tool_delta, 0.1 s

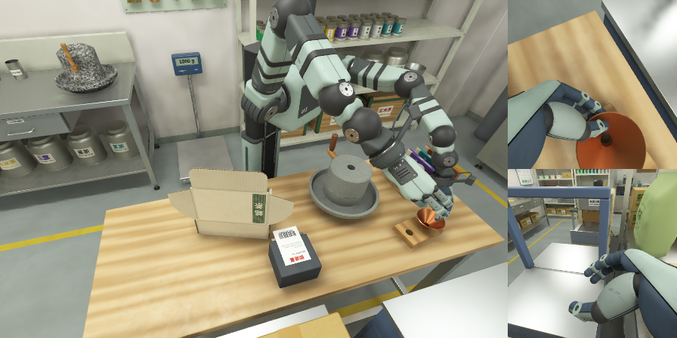R 359 379 331, 75 65 7, 10 0 -100, 38, tips 13 14 104, 20 65 106, 6 65 106, -9 34 55. L 617 694 505, -38 66 -65, -75 -63 -20, 3, tips 13 -32 105, 20 -47 106, 5 -48 106, -8 -34 55. Base. Camera 747, 0 68 73, 100 0 0

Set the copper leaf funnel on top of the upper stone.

R500500500500500500501t500500500i500500500m500500500r500500499 L502504497500500500497t500496499i500503500m500503499r500500500 B500500500
